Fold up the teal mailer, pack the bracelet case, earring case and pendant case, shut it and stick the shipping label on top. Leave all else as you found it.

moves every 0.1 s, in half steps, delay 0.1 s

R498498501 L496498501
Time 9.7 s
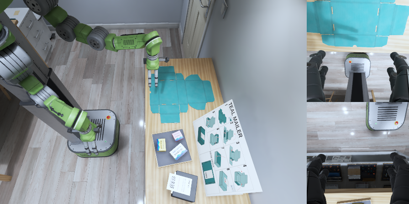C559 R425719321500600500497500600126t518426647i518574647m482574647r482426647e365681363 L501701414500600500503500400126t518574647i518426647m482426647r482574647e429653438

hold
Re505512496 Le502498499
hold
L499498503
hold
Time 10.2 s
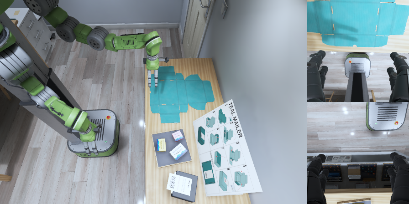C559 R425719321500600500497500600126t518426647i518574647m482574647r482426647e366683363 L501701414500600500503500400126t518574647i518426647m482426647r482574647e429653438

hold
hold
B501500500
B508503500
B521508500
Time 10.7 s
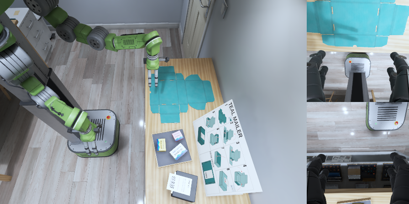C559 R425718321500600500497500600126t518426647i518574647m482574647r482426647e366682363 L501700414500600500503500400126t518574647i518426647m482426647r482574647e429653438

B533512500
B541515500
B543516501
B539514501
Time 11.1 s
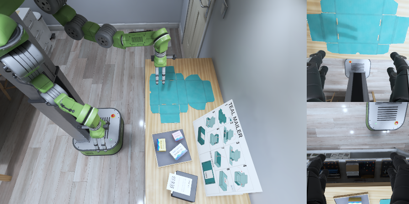C559 R438718327500600500497500600126t518426647i518574647m482574647r482426647e377682367 L514700420500600500503500400126t518574647i518426647m482426647r482574647e440653443

L496498499 B529510500
B515505500
hold
hold
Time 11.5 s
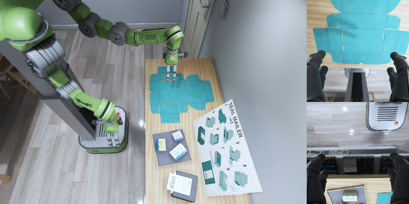C559 R451719332499600500497500600126t518426647i518574647m482574647r482426647e390682373 L527701425499600500503500400126t518574647i518426647m482426647r482574647e452653448

hold
hold
hold
hold
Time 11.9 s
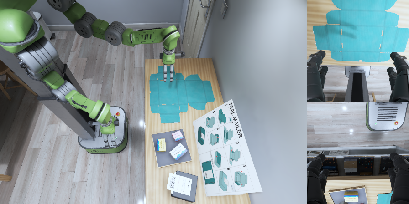C559 R447718330500600500497500600126t518426647i518574647m482574647r482426647e389682372 L523700423500600500503500400126t518574647i518426647m482426647r482574647e452653447

hold
R492498503
hold
hold
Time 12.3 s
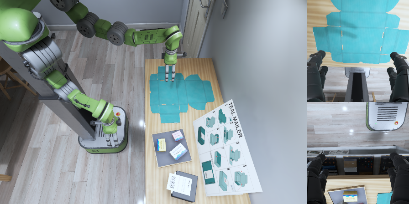C559 R449719331500600500497500600126t518426647i518574647m482574647r482426647e390682373 L525701424500600500503500400126t518574647i518426647m482426647r482574647e452653448

hold
L502502506
L504504511504498499500
L502506518508498497500
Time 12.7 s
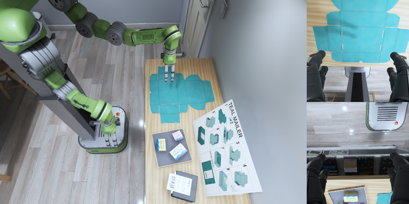C559 R449719331500600500497500600126t518426647i518574647m482574647r482426647e390682372 L525701424500600500503500400126t518574647i518426647m482426647r482574647e452653448

L498506524511496496500
L496508533515496495500
L497510541518494492500
L500510549522494490500e489518504
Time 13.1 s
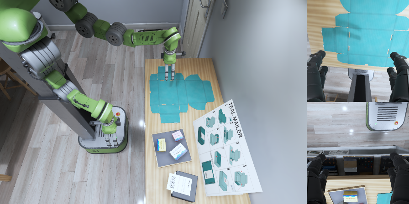C559 R449719331500600500497500600126t518426647i518574647m482574647r482426647e390682373 L525703430503600509506509401126t518574647i518426647m482426647r482574647e451654448

L500512557526492491500e488522502
L500510563530492490500e490522501
L499506570534490488500e484524503
Re502498499 L494500576538490487500e482528504
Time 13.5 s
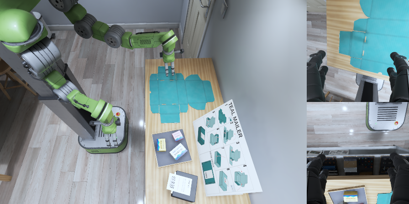C559 R449719331500600500497500600126t518426647i518574647m482574647r482426647e390683372 L526705441508596525512524404126t518574647i518426647m482426647r482574647e448658449

L491494584540488486500e477528506
L488486589544488485500
L485476592549488481500
L482468595554486479500
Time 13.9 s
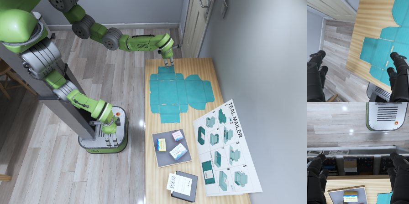C559 R449719331500600500497500600126t518426647i518574647m482574647r482426647e390682372 L524703461514582555524551417126t518574647i518426647m482426647r482574647e444664450

L476454597560486477500
L472436598565486474500
L471416594572488469500
L470396586581494466500
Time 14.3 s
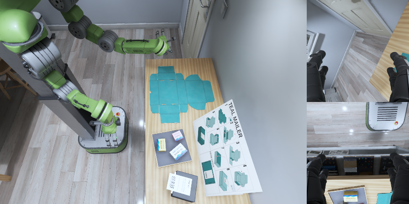C559 R449719331500600500497500600126t518426647i518574647m482574647r482426647e390682372 L520691481519550585542574447126t518574647i518426647m482426647r482574647e436669452

L475374568592502460500
L487366536598514458500
L501376497593528464500
L517400463586540475500
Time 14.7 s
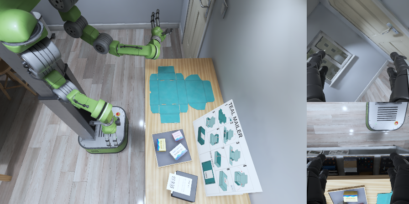C559 R449719331500600500497500600126t518426647i518574647m482574647r482426647e390682372 L516667493526493596560579489126t518574647i518426647m482426647r482574647e426677456

L529430437578548488500
L539466421573552503500
L542502420566550520500
L543538435562540538500
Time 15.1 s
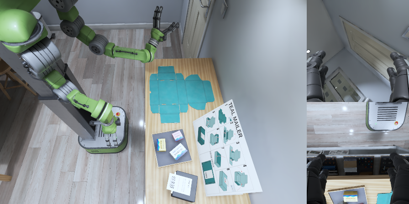C559 R449719331500600500497500600126t518426647i518574647m482574647r482426647e390682372 L524651479553441561568573512126t518574647i518426647m482426647r482574647e417683460

L540570463560524553500
L534594501562504565500
L525610542568486574500
L498498501500500500500
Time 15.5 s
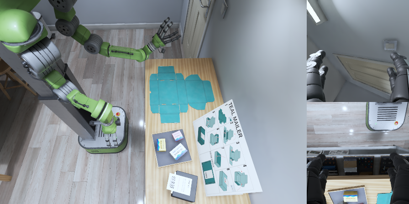C559 R449719331500600500497500600126t518426647i518574647m482574647r482426647e390682372 L533666473581450529538584539126t518574647i518426647m482426647r482574647e408685465

hold
hold
hold
hold
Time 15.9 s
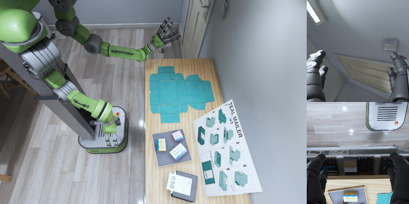C559 R449719331500600500497500600126t518426647i518574647m482574647r482426647e390682372 L532663472579447531543584534126t518574647i518426647m482426647r482574647e408685465

R502496506 Le502486499
R531486521e511482490 Le502488499
R562476540e526470478 Le502496499
R581472551
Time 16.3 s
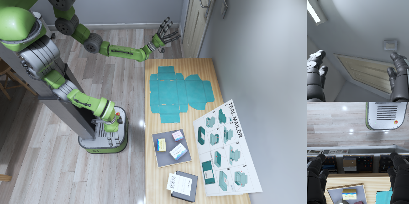C559 R453717333500600500497500600126t518426647i518574647m482574647r482426647e391681372 L532663472578446531544583534126t518574647i518426647m482426647r482574647e408683465

R585468551
R584468549
R583466550
R581466553
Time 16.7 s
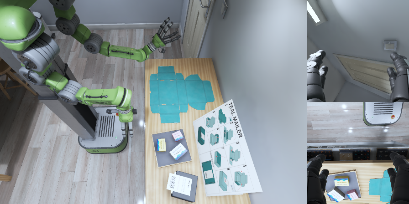C559 R471711344499600500497500600126t518426647i518574647m482574647r482426647e401676367 L532663472579447531543584534126t518574647i518426647m482426647r482574647e408684465

R581466553
R581466553
R581466551
R583466552
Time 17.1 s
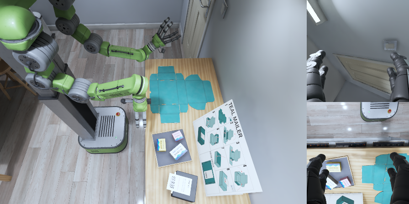C559 R488705354499600500497500600126t518426647i518574647m482574647r482426647e415670365 L532663472579447531543584534126t518574647i518426647m482426647r482574647e408684465

R583466552
R583466550
R581468551
R581468551
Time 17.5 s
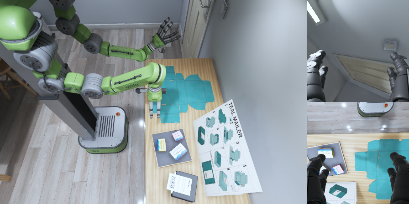C559 R503699363499600500497500600126t518426647i518574647m482574647r482426647e431664367 L532663472579447531543584534126t518574647i518426647m482426647r482574647e408684465

R576468548
R549478532
hold
R498496501
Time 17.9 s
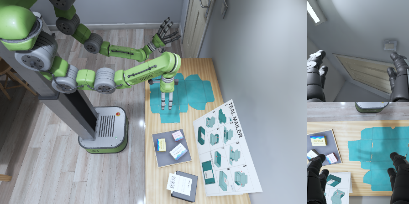C559 R518694373499600500497500600126t518426647i518574647m482574647r482426647e446658370 L533663472579447531543584534126t518574647i518426647m482426647r482574647e408684465

hold
hold
L500498500
L504494501501502502500
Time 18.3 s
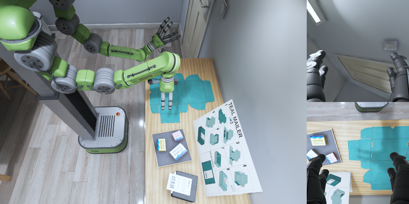C559 R518693373500600500497500600126t518426647i518574647m482574647r482426647e446658370 L532663472578446531544583534126t518574647i518426647m482426647r482574647e408684465

L506484500503504501500
L509474497503504503500
L511466496504506505500
R496498499 L514460493506508506500
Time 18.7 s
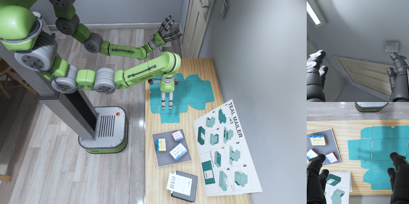C559 R518694373500600500497500600126t518426647i518574647m482574647r482426647e446658370 L534659471580447529543584534126t518574647i518426647m482426647r482574647e408683465

L516452492507512508500
L520448491508514510500e505494502
L521446487510514511500e506494504
L519446483513516513500e508492504
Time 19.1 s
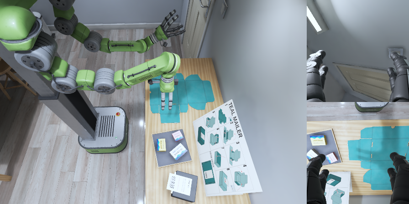C559 R518694373500600500497500600126t518426647i518574647m482574647r482426647e446658370 L538651470585451521541584535126t518574647i518426647m482426647r482574647e408681466

L520450478513520514500e508488504
L520464472513522521500e510490503
L520476466517522524500
L521494457519526530500
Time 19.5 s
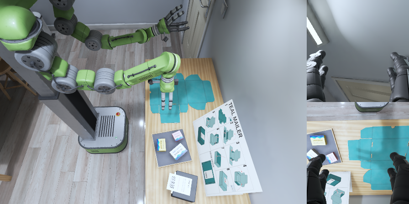C559 R518694373500600500497500600126t518426647i518574647m482574647r482426647e446658370 L544642464592461503535586538126t518574647i518426647m482426647r482574647e410679466

L522516452518528534500
L521538451518528540500e522488503
L519558449520528546500e526488502
L511574452519526550500e528488501
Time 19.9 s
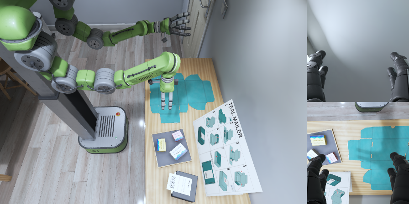C559 R518694373500600500497500600126t518426647i518574647m482574647r482426647e446658370 L549647453597486481521587544126t518574647i518426647m482426647r482574647e413677467

L500586458520524552500e530488500
L491590467523524554500e530486502
L482588479523522555500e534486501
L471584491525518555500e534484501
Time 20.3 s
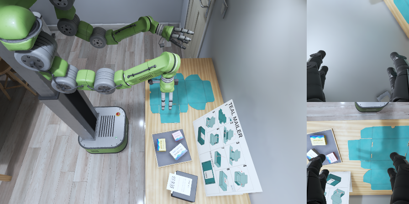C559 R518693373500600500497500600126t518426647i518574647m482574647r482426647e446658370 L549666445591525466497584555126t518574647i518426647m482426647r482574647e418675467

L465578502528516552500e534484501
L462568513531518547500
L459560522533518546500
L460550531535520541500
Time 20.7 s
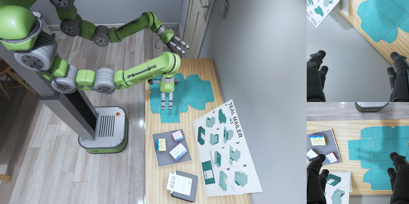C559 R518694373500600500497500600126t518426647i518574647m482574647r482426647e446658370 L542683446572560465478567571126t518574647i518426647m482426647r482574647e423672467

L462540536538522538500e539474503
L464528542537524534500e541478503
L467518545536526530500
L471510544534528526500
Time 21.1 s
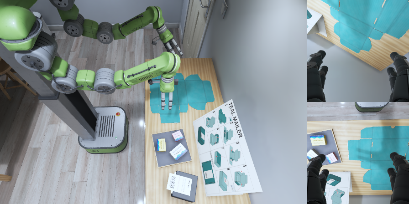C559 R518694373500600500497500600126t518426647i518574647m482574647r482426647e446658370 L534691454549583474477541588126t518574647i518426647m482426647r482574647e430667468

L474504543531528521500
L478498539525526519500
L480496534522522516500
L484494529517518513500
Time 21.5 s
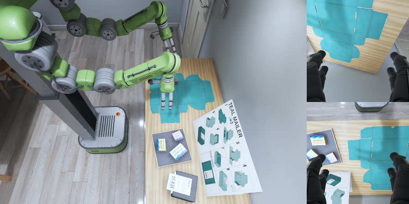C559 R518694373500600500497500600126t518426647i518574647m482574647r482426647e446658370 L528693463532594485490519598126t518574647i518426647m482426647r482574647e436662469

L488494521514514510500
L491494516509508508500
L494496508506504504500
hold
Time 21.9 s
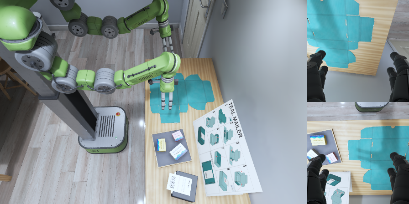C559 R518694373500600500497500600126t518426647i518574647m482574647r482426647e446658370 L526692467525596490498511599126t518574647i518426647m482426647r482574647e438659470

hold
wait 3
L496498499
hold
L496498499
